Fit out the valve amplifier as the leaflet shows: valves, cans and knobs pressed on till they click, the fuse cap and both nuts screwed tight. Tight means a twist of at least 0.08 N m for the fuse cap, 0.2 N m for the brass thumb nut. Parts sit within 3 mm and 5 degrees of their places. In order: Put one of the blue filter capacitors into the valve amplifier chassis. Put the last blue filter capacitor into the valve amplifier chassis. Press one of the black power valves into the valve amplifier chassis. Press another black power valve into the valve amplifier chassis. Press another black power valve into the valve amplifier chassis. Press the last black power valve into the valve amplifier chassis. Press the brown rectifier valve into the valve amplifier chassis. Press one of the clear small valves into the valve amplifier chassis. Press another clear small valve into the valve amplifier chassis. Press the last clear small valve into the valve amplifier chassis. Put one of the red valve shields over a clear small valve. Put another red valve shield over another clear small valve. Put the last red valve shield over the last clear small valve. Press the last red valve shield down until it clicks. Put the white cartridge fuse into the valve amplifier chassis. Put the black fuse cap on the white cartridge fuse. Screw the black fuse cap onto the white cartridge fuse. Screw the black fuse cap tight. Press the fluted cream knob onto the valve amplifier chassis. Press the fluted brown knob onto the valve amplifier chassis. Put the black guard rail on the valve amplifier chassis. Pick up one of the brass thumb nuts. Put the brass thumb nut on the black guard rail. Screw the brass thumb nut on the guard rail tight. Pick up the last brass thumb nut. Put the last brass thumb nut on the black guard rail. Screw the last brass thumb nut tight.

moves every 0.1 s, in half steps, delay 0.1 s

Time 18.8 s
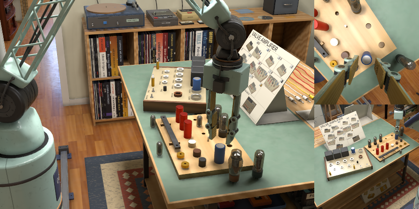C527 R553670538500600500585500447047e469503545

R500548500
R500552500
R500542500
R500528500
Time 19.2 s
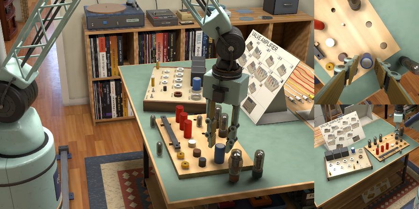C527 R553678538499600500585501447047e474506545

R500520500
R500512500
hold
hold
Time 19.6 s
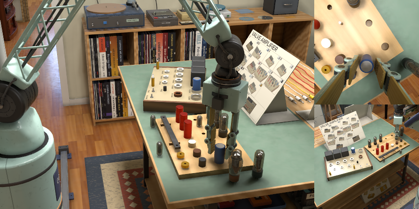C527 R553683538500600500585500447047e477508545

R500502500500500500460
R500502500500500500460
R500502500500500500460
R500500500500500500460
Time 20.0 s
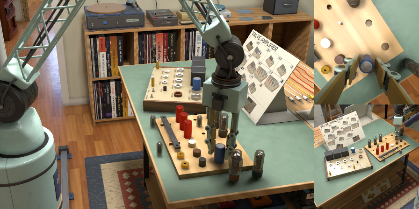C527 R553683538500600500585500447034e477509545

R500500500500500500466
hold
hold
hold
R500490500
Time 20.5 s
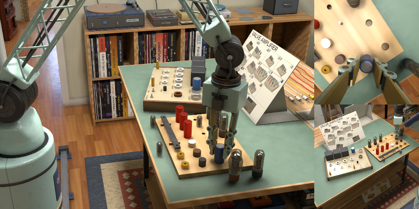C527 R553683538500600500585500447033e477509545

R499476503
R498454508
R498436518
R497422538
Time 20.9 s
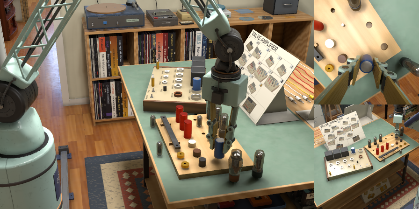C527 R553676539500600500585500447033e474506545

R495424561
R492436582
R493450594
R491466602
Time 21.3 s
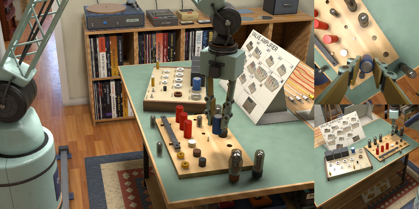C527 R551660556500600498585499447033e461498555

R490476605
R490486608
R491492609
R491494609504502499500
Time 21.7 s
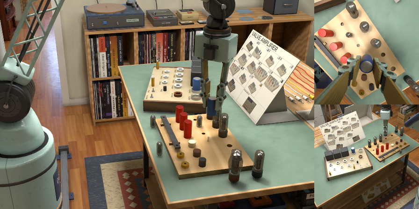C527 R549656578500600498585499447033e458497565

R491496609
R488496609
R490498608504500502500
R490498608
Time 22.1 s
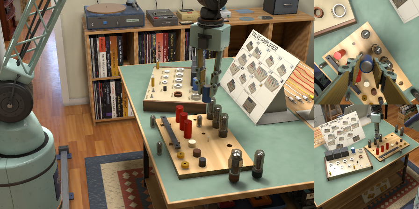C527 R547655599501600498584498446033e457498573

R491500609
R489504610
R491508609
R491520606
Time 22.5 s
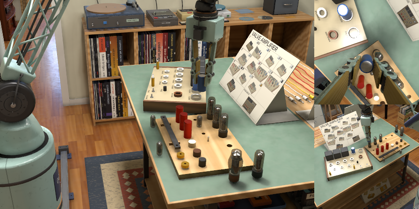C527 R545655622500600498584499446033e458500584

R491530599
R493546579
R494552557
R497546528
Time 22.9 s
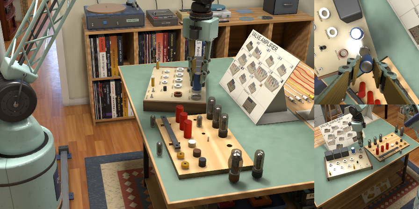C527 R543662641500600498584499446033e461505596

R499532510
R500516500
hold
hold
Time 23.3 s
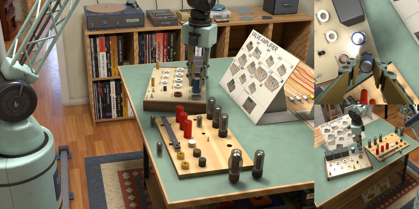C527 R543668643500600500584500446033e464508599

hold
R500508500
R500516500
R500522500
R500520500
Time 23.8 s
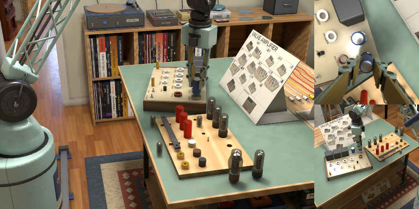C527 R543670643500600500584500446033e466509600

R500518500
R500514500
R500512500
R500514500
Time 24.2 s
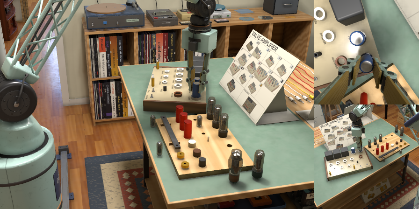C527 R543674643500600500584500446033e467510600

R500514500
R500514500
R500520500
R500524500
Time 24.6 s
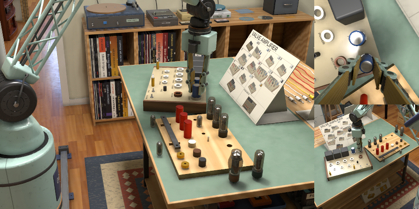C527 R543675643500600500584500446033e468511601

R500526500
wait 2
R500512500
R500498500
R500496500
hold
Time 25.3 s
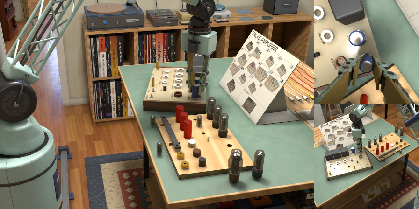C527 R543675643500600500584500446033e467510601

hold
R500496500500500500511
hold
hold
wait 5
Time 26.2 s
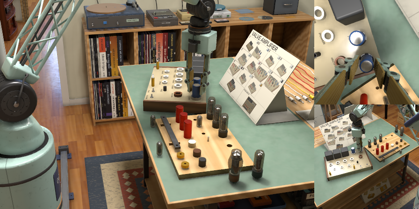C527 R543675643500600500584500446044e467510600

R500496500
R500486500
R500468500
R500450500
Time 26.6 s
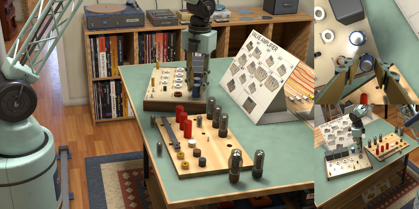C527 R543673643500600500584500446044e466509600

R501442494
R504446485
R516456466
R525470440
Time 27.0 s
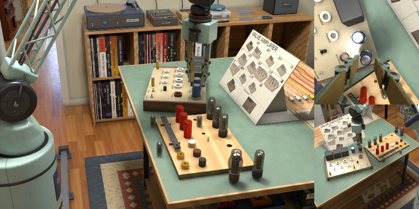C527 R544661641500600500584500446044e461504595

R533486420
R537494411
R535502415
R529508428
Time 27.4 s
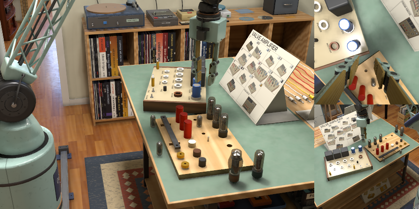C527 R550658626500600501584501446044e463503588

R521512448
R512514468
R504512485
hold
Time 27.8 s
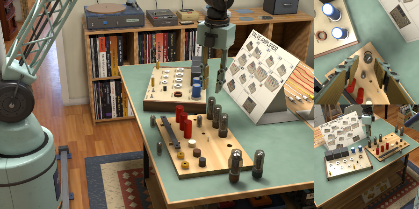C527 R555660614499600501584501446044e466504582

hold
hold
hold
R501510502
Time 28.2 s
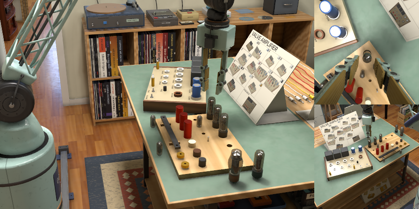C527 R555661614500600500584500446044e466504582

R503520501
R503538501
R500550500
R501554502
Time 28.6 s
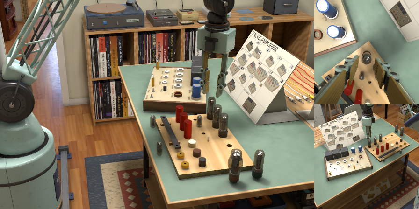C527 R555666614499600500584500446044e470507584

R500548500
R499538498
R500530500
R500518500
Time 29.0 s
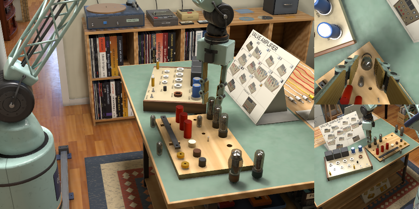C527 R555676614499600500584500446044e475511586

R500514500500500500460
R499508498500500500460
R500504500501500497460
R500500500501500497469
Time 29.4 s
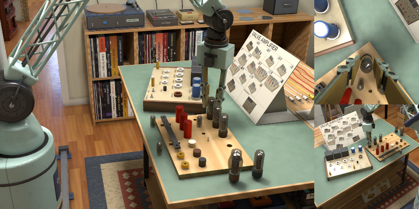C527 R555679614499600500584500446030e476511586

R500500500500500500500
hold
hold
hold
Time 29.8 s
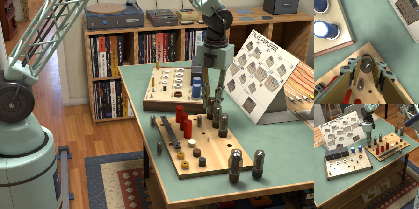C527 R555679614500600500584500446029e476511586

hold
R500490500
R500476500
R498450501
R499428503
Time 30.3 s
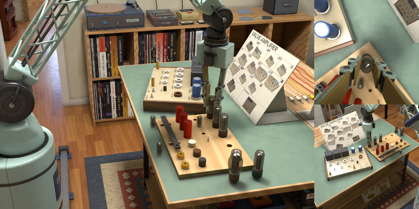C527 R555675614500600500584500446029e473509585

R497406507
R497400517
R490408540
R487422567
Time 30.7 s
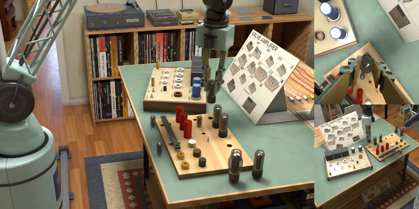C527 R554658615501600500584499446029e464503583

R481444587
R477462599
R477478606
R475490608
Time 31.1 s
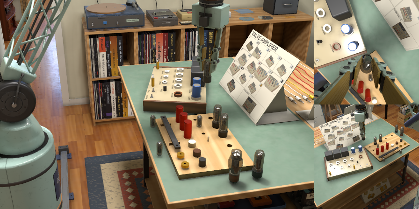C527 R550644635501600499584499446029e457502592

R474498609503502501500
R475502610
R474504609
R475504608
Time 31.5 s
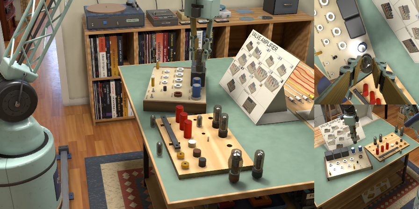C527 R545643659501600498583499445029e457505604

R475506608
R475508608
R474506609
R475508610
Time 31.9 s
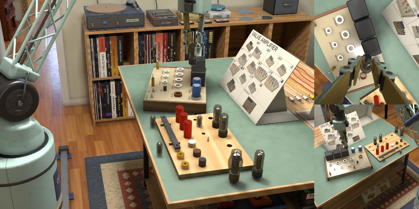C527 R539644682500600498583499445029e457510616

R475514608
R476520605503502501500
R476528605
R477538599
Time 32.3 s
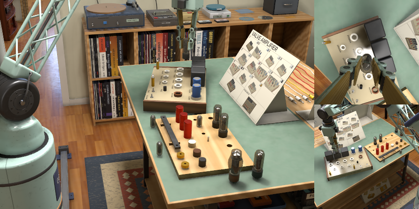C527 R534646702500600498583499444029e457516627

R483552579
R489558553
R494548528
R498532508
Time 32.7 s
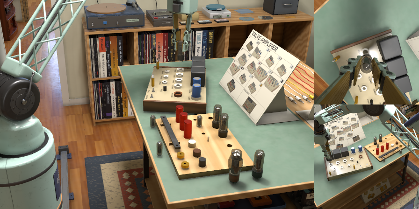C527 R530658720500600498583499444029e459527640

R500514500
hold
hold
hold
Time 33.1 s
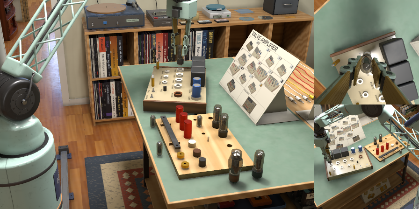C527 R530661720500600500583500444029e459527640

R502508499
R503516501
R503522501
R502522499
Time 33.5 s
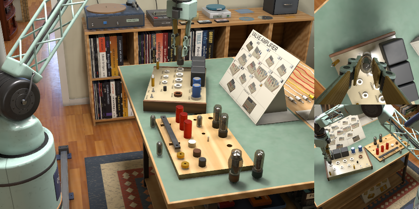C527 R530663720500600500583500444029e460528641

R500518500
R500516500
R500514500
R500516500502500499500
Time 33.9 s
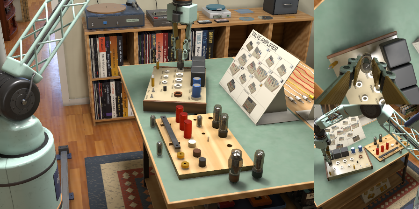C527 R531667720500600499583500444029e461529642

R500516500
R500520500
R500528500
R500534500
